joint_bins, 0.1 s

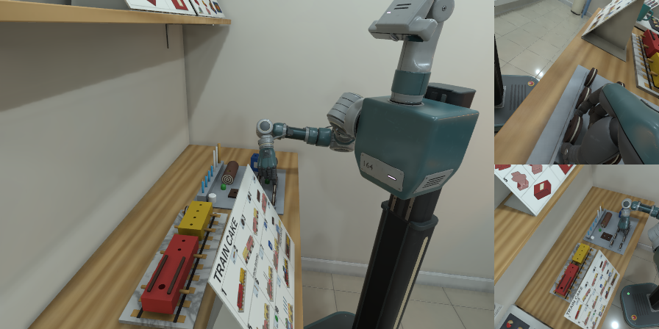R joints -50 35 60 108 97 -104 -76, 130 -432 36, -20 14 -97, 55 84 0, 25, tips 15 19 124, 15 74 125, 6 44 64, -10 41 57, -22 42 51. Torso joints 702. Base. Camera 707 475 615, -40 -81 -43, -90 43 3

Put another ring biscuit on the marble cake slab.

127 129 131 130 130 126 130 27 128 128 128 128 128 128 128 128 128 128 128 128 128 128 128 128 128 128 128
